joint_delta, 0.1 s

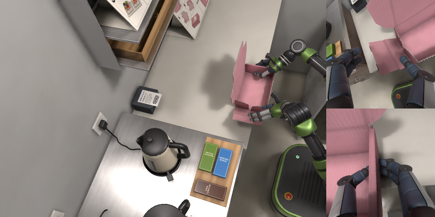R joints 32 -5 99 59 -87 37, 539 -328 28, 75 4 -67, 5 -100 0, 3, tips 0 -18 142, 12 2 145, -12 2 144. L joints -35 -5 129 15 -88 82, 467 -16 162, 72 1 -69, -38 -83 -41, 87, tips 0 53 146, 12 -51 147, -12 -50 147. Torso joints 624. Base. Camera 471 605 1386, 30 -36 -88, -91 -38 -16

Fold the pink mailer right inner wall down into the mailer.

R500498495503507491497t500517493i500483490m500484491 L612510512513330274513t500506499i500493499m500493499 B500500500
